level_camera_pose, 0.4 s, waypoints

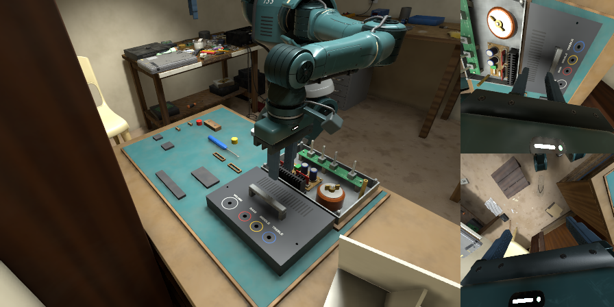R -167 170 1270, 0 100 0, 24 0 -97, 110. L 83 349 425, -1 100 1, -79 0 -62, 34. Base. Camera 477, -4 58 81, 100 6 0
R458543568500600500524500403110 L521587356499600501421500438034 B500500500

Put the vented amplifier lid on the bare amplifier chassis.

L513595351499600499421499439034
